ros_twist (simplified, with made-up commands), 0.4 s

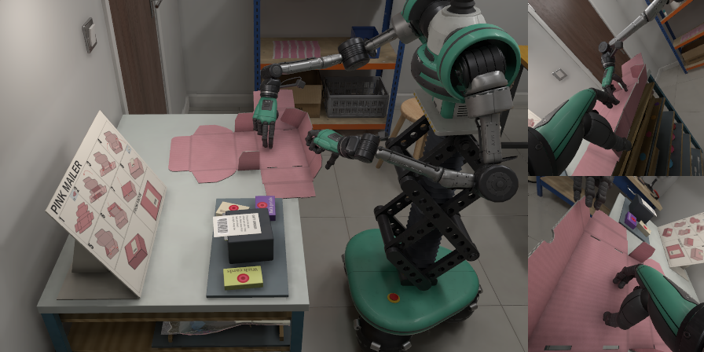R 550 -42 17, 0 0 -100, 18 98 0, 58, tips 14 12 124, 23 86 125, 6 83 125, -10 40 64, -21 39 59. L 399 127 66, 30 -38 -88, -54 69 -48, 77, tips 15 -3 126, 24 -95 127, 6 -95 126, -10 -40 65, -21 -39 58. Base. Camera 575 1402 901, 0 -81 -58, -100 0 0

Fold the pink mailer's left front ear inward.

right_twist: {linear: {x: 0.000, y: 0.000, z: 0.000}, angular: {x: 0.00, y: 0.00, z: 0.00}}
right_gripper: {position: 0.062}
right_thumb: {thumb_x: 0.000, thumb_y: 0.000, thumb_z: 0.000}
right_index: {index_x: 0.000, index_y: 0.000, index_z: 0.000}
right_middle: {middle_x: 0.000, middle_y: 0.000, middle_z: 0.000}
right_ring: {ring_x: 0.000, ring_y: 0.000, ring_z: 0.000}
right_little: {little_x: 0.000, little_y: 0.000, little_z: 0.000}
left_twist: {linear: {x: 0.043, y: -0.039, z: -0.056}, angular: {x: 0.00, y: 0.00, z: 0.00}}
left_gripper: {position: 0.088}
left_thumb: {thumb_x: 0.000, thumb_y: 0.000, thumb_z: 0.000}
left_index: {index_x: 0.000, index_y: 0.000, index_z: 0.000}
left_middle: {middle_x: 0.000, middle_y: 0.000, middle_z: 0.000}
left_ring: {ring_x: 0.000, ring_y: 0.000, ring_z: 0.000}
left_little: {little_x: 0.000, little_y: 0.000, little_z: 0.000}
cmd_vel: {linear: {x: 0.000, y: 0.000}, angular: {z: 0.000}}
